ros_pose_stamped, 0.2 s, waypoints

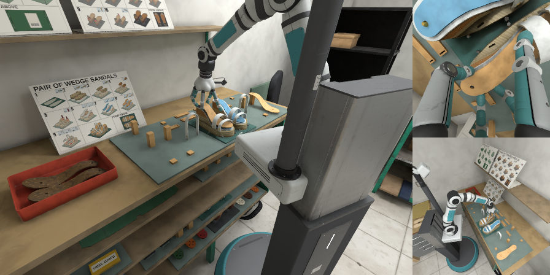R 559 178 130, 14 1 -99, -42 91 -5, 48, tips 0 -33 147, 95 -31 143, 20 26 146, -18 24 146, -89 -29 145. Base. Camera -402 577 543, 79 -35 -51, -39 -92 2
pose: {position: {x: 0.5590, y: 0.1782, z: 0.1300}, orientation: {x: -0.217, y: 0.973, z: -0.009, w: 0.071}}
gripper: {position: 0.0479}
thumb: {thumb_x: 0.0000, thumb_y: -0.0326, thumb_z: 0.1470}
index: {index_x: 0.0946, index_y: -0.0305, index_z: 0.1435}
middle: {middle_x: 0.0196, middle_y: 0.0262, middle_z: 0.1465}
ring: {ring_x: -0.0183, ring_y: 0.0243, ring_z: 0.1461}
little: {little_x: -0.0892, little_y: -0.0290, little_z: 0.1452}
base: {forward: 0.0000, left: 0.0000, turn_left: 0.000}

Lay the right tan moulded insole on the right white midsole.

pose: {position: {x: 0.5597, y: 0.1771, z: 0.1269}, orientation: {x: -0.217, y: 0.973, z: -0.009, w: 0.076}}
gripper: {position: 0.0338}
thumb: {thumb_x: 0.0000, thumb_y: -0.0192, thumb_z: 0.1417}
index: {index_x: 0.0990, index_y: -0.0322, index_z: 0.1405}
middle: {middle_x: 0.0165, middle_y: 0.0148, middle_z: 0.1425}
ring: {ring_x: -0.0171, ring_y: 0.0144, ring_z: 0.1431}
little: {little_x: -0.0895, little_y: -0.0292, little_z: 0.1451}
base: {forward: -0.0002, left: 0.0004, turn_left: 0.000}
